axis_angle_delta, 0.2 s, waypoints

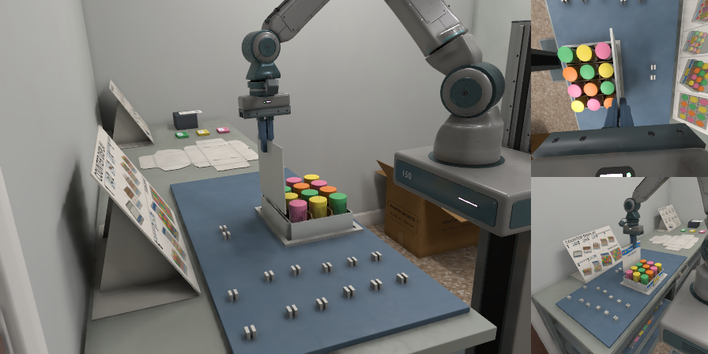R 502 -157 206, 0 5 -100, 100 -3 0, 2. Camera 827 777 467, -30 -90 -32, -94 34 -5

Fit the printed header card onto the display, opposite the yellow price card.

position: -0.3 0.2 -0.1; rotation: 0.74 0.54 -0.39 0.6; gripper: 0.0
